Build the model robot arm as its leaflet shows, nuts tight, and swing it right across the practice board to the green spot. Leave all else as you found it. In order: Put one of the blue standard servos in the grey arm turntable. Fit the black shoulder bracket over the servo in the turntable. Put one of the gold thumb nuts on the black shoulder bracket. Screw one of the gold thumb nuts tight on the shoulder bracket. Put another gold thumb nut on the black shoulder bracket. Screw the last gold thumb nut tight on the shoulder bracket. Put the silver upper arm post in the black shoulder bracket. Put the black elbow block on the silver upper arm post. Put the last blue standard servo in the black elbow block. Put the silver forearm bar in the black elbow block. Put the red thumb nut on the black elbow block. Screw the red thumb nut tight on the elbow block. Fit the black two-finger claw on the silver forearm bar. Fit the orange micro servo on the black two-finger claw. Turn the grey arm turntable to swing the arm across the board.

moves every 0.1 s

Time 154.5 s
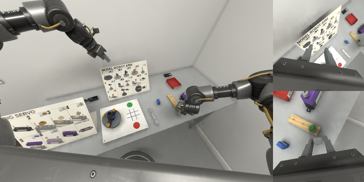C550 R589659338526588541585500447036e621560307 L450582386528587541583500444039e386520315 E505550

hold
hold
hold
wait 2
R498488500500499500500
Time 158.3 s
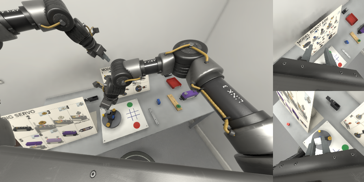C550 R451620321453588509518500598019e543543322 L450581386528587541583500444039e386520315 E505550

R502506500
R501503500
R500503500
hold
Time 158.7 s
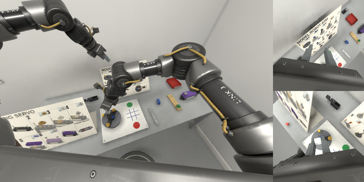C550 R451622321453588509518500598019e543545322 L450581386528587541583500444039e386520315 E505550

hold
hold
hold
hold
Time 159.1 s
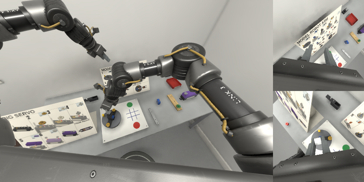C550 R451622321453588509518500598019e543545322 L450581386528587541583500444039e386520315 E505550

hold
R501500500
R502501500
R502503500
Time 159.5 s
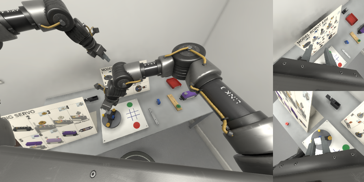C550 R452623321453588509518500598019e543545323 L450581386528587541583500444039e386520315 E505550

R501504500
R500504500
R500504500
R500505500
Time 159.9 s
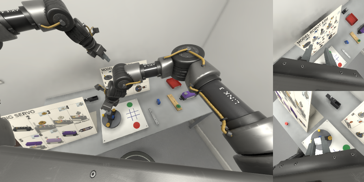C550 R452624321453588509518500598019e543546323 L450581386528587541583500444039e386520315 E505550

R501506500
R501506500500500500500
R501505500
R501505500
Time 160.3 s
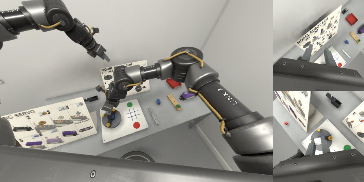C550 R452627321452588509518500598019e544548323 L450581386528587541583500444039e386520315 E505550

R501505500
R501506500
R501506500
R501505500
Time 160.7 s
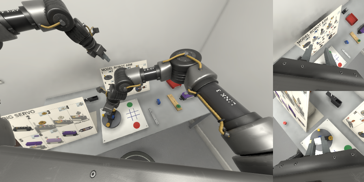C550 R452629321452587509518500598019e544550323 L450581386528587541583500444039e386520315 E505550

R501503500
hold
hold
R501500500500500500513
hold
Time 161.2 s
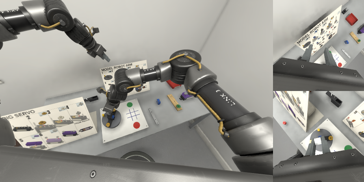C550 R452630321452587509518500598019e544551323 L450581386528587541583500444039e386520315 E505550

hold
hold
hold
hold
R500487500 L488513497501503501500
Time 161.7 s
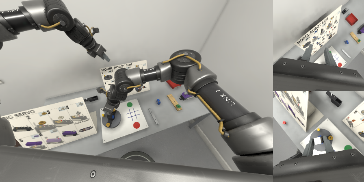C550 R452630321452588509518500598032e544551323 L450581386528587541583500444039e386520315 E505550

R502475500500501500500 L477528494503505502503
R515476502501504500500 L468538492504507504500
R530484504501507501500 L464541492504509505506
R544493507501510501500e541492506 L466542493503510507500e478519488
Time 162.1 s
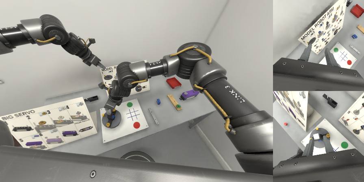C550 R459621322453587512524499597032e551545324 L438595383528586543576507436045e376529311 E505550

R552498510501512502500e545494504 L469544493502509509500
R556502511501512501500 L469545492499509511500
R555504510500513501500 L467546492497509512504
R553503510500513501500 L466544493495509512500
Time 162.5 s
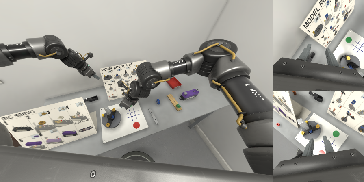C550 R480621327454586522541499591032e570543325 L423614380520590539565517426049e371536308 E505550

R554505511500513500500 L465547492492509512503
R554505511500513499500 L467546491490509512500e510509511
R555505511499513500500 L467546490488509511500
R554505510499512500500 L468544491488509509500
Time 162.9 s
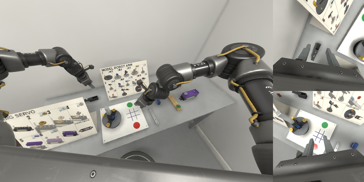C550 R504624332458586530558499582032e590545322 L409635376509597523551516415052e375541312 E505550

R554505510499512499500 L467544490487508508500
R553504509499511499500e544499482 L468544490487507507500
R551504508499509499500e544499480 L470545491488506505500e518530513
R542504506500506500500e537501480 L479541493492505503500e514533509
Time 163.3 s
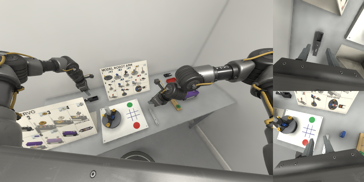C550 R526626336464586535570500572032e610546315 L396654372501600504540503409052e382552319 E505550

R532504504500503500500e528503484 L488535495496503501500e511525506
R518502502e514502490 L495523498e508516505
R506500501e505501497 L498514499500500501500e505510502
Re500499500 L500507500
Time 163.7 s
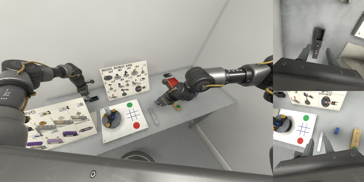C550 R535627337465586536572500570032e617547310 L392665371500600500538500407052e385560321 E505550

L500504500
L500501501
hold
hold
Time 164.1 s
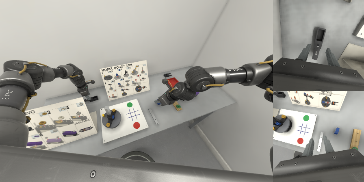C550 R535627337465586536572500570032e618546310 L393666371500600500538500407052e386561321 E505550

hold
L499505501
L498511501500500499500
L499514501
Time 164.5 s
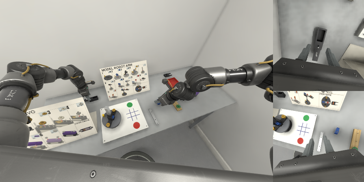C550 R535627337465586536572500570032e617546310 L392669372500600500538500408052e386562321 E505550

L500513500
L501512500
L500513499
L500513500
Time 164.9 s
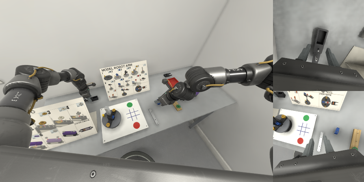C550 R535627337465586536572500570032e617546310 L392675372500600500538500408052e389567321 E505550

L500513500
L500511500
L500508500
L500505500
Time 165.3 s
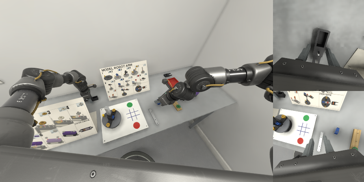C550 R535627337465586536572500570032e618546310 L392679372501600500538500407052e391570322 E505550

hold
hold
L500499500500500500460
L500499500500500500460
L500500500500500500460
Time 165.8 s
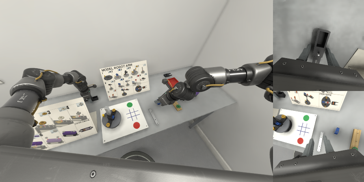C550 R535627337465586536572500570032e618546310 L392679372501600500538500407042e391571322 E505550

L500500500500500500460
L500500500500500500464
hold
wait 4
L500486500
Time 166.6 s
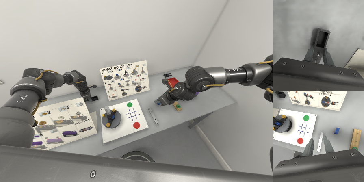C550 R535627337465586536572500570032e617546310 L392679372501600500538500407029e391571322 E505550

L501470500e486481496
L505456503502501501500
L509451505505502502500
L513447508507502502500
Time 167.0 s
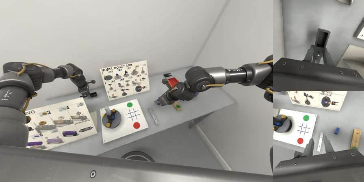C550 R535627337465587536572500570032e618546310 L394666373499600503537503407029e384560319 E505550

L516447510507503502500
L518447510505504501500
L518448509503505501500
L518447508500505500500
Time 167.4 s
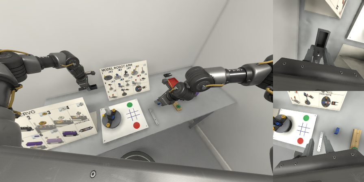C550 R535627337465586536572500570032e618546310 L401641377497599513531513406029e380546318 E505550

L518447507496505499500
L517448507493504499500e525465511
L516450506491503499500
L513457505493502499500
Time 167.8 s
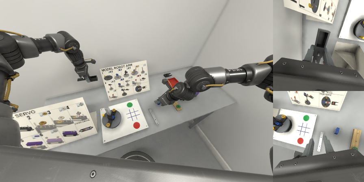C550 R535627337465586536572500570032e618546310 L408619380499600505526505403029e389533321 E505550

L511467504495501499500
L505482502
hold
hold
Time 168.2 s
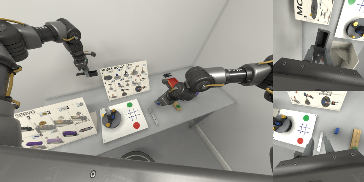C550 R534627337465586536572500570032e617546310 L410610381500600500525500403029e394528323 E505550

L500500500
hold
B500500508
B500500523
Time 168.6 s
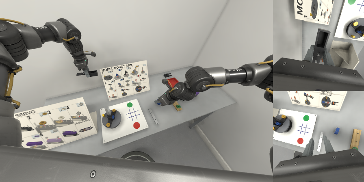C550 R534627337465586536572500570032e617546310 L411610381500600500525500403029e394528323 E505550

L498500499 B500500541
R496499500 L496501499500500499500 B500500554
L495501499 B500500565
L497500499 B500500570
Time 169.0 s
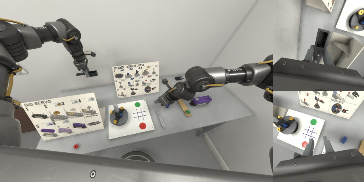C550 R534627337465586536572500570032e615546313 L410610381500600500525500403029e391528320 E505550

B500500570
R501500499 B500500566
R501500499 B500500558
B500500545
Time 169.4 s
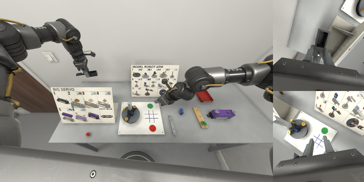C550 R534627337465587536572500570032e617546310 L410611381501600500525500403029e394528323 E505550

B500500531
L502499500 B500500515
R503500499 L504499501
hold
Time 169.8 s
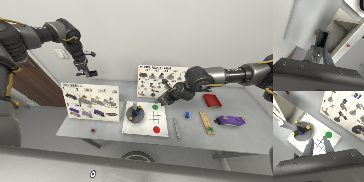C550 R534627337465587536572500570032e618546310 L410611381501600500525500403029e395528323 E505550

hold
hold
hold
R513506501500503500500 L514497491502491500500e494493495
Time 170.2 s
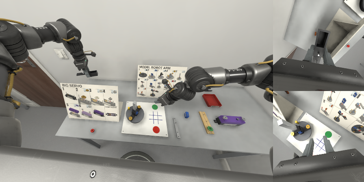C550 R534627337465586536572500570032e617546310 L411611381500600500525500403029e395528323 E505550

R530513502500507500500 L531493483505482500500e488488490
R542518503500511500500 L540489478508478500500e487484488
R545519503500513500500 L541487476509475498500e490487490
R544520504500514500500 L539487477508474496500
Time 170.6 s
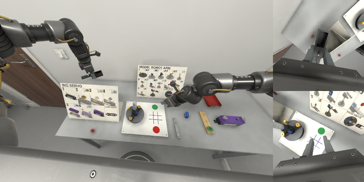C550 R549634339471587540581500559032e627551303 L425607373499599511552509415029e390523319 E505550

R542522505500513500500 L535490479508474495500e499491496
R540522506500512500500 L533492480507474494500e505487498
R539521504500510500500 L534493479505473493500e507490500
R533519502500507500500 L535494478504473492500e509495503
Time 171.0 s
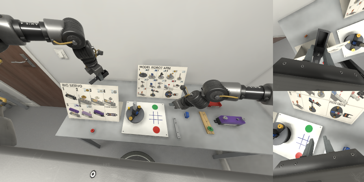C550 R565642340477587544589500546032e638558292 L438604366501598520578512438029e391518318 E505550

R524515501501504500500 L534495479503473492500
R512508501 L533497479502473491500
L531500480500474491500
L531502479499474491500
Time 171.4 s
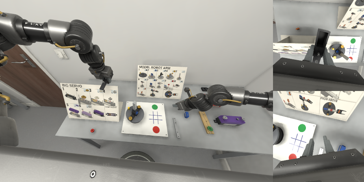C550 R573647341479586546591500541032e641561288 L452602357503597525596504474029e396518321 E505550

L532504479498473491500e522498509
R501500500 L533504480496473491500e527491507
L533505479495473492500e530490507
L533507479494474493500e531498509
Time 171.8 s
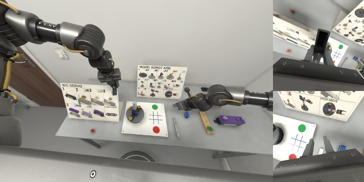C550 R573647341479586546591500541032e641561288 L468604347506597523598490517029e407515324 E505550

L533510479493474494500e532504510
L532511481492474495500e533506510
L532512482491474497500
L533513481490474499500
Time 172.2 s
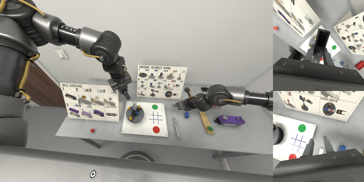C550 R573647341480586546591500541032e641560288 L482609339506599514583488554029e422518329 E505550

L534515481491474500500
L532517483492476502500
L527519485492479503500
L517518491495487502500
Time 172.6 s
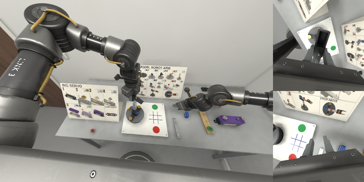C550 R573647341479586546591500541032e641561288 L495616332500600502559498580029e438524332 E505550

L506515497
L499510500500500500500
L498505500
L499503499
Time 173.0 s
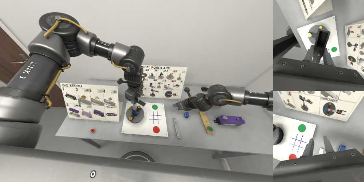C550 R573647341480586546591500541032e641561288 L497621331500600501556500583029e441528333 E505550

L500502499
hold
L500500500
hold
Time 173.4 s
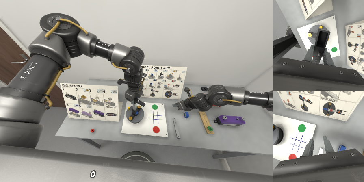C550 R573647341479586546591500541032e641561288 L497622331500600501556500583029e441529333 E505550

hold
hold
hold
L501500501500499500500
L501501501
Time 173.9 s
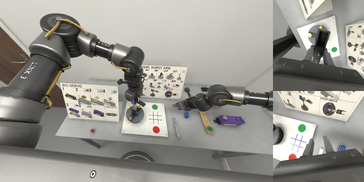C550 R573647341479586546591500541032e641561288 L497622331500600501556500583029e441529333 E505550

L500502500
L500503500
L500503500
L500503500
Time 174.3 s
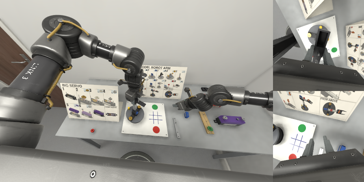C550 R573647341479586546591500541032e641561288 L497623331500600501556500583029e441530333 E505550

L500503500
L500503500
L500503500
L500504499
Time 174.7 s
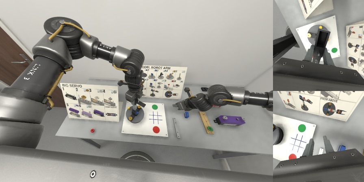C550 R573647341479586546591500541032e641561288 L497625332500600501556500583029e442531334 E505550

L500505499
L500506500
L500505500
L499505500
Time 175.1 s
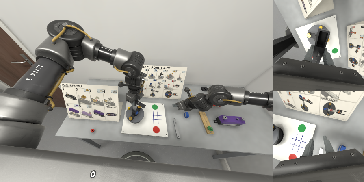C550 R573647341479586546591500541032e641561288 L497627331500600501556500583029e442533334 E505550

L499505500
L499505500
L500503500
hold
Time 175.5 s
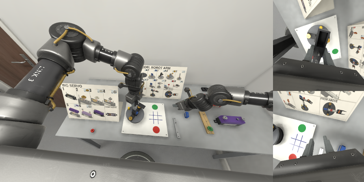C550 R573647341479586546591500541032e641561288 L497629332500600501556500583029e442534334 E505550

hold
hold
L500500499500499500512
Le502496499
hold
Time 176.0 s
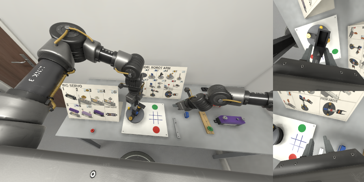C550 R573647341479586546591500541032e641561288 L497629331500600501555500584041e442534334 E505550

hold
hold
hold
R512506496499507500503 L499486500
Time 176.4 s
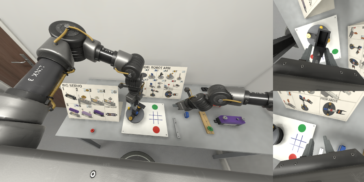C550 R573647341480586546592500540032e641560288 L497629331499600501555500584041e443533334 E505550

R525512492499514500505 L498472501
R531515489499517499500 L492466502502501501500
R531515489499517499504 L482468504505502501500e484468492
R530514491499518500500 L465474509508503502500e473469491
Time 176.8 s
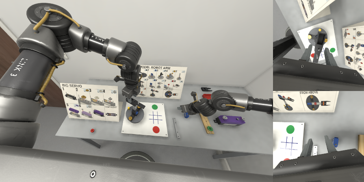C550 R586654337492587548599500517041e644563283 L491615333499600506557496582041e438523332 E505550

R529514491498518500500 L451480514511504504500e466472490
R528514490498518500500 L444483515513505506500e469469486
R528514490499518499500 L443483515513505508500e473468484
R527516490500516499500 L443483514512505510500e474474485
